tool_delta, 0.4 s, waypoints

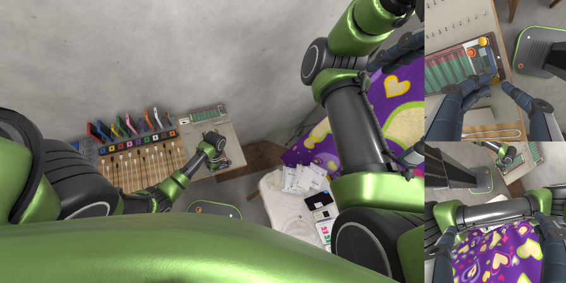R 243 192 139, 0 100 0, 17 0 99, 126, tips 0 -75 146, 12 74 147, -12 74 147. L 7 915 263, 2 99 12, -10 12 -99, 17, tips 0 19 145, 12 -16 146, -12 -15 146. Base. Head 10 66. Camera 1814, 0 91 41, 100 0 0

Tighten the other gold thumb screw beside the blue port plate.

R501501500500500500500i500500500m500500500 L503500491501500501497t500498500i500501500m500500500 B500500500 E500500
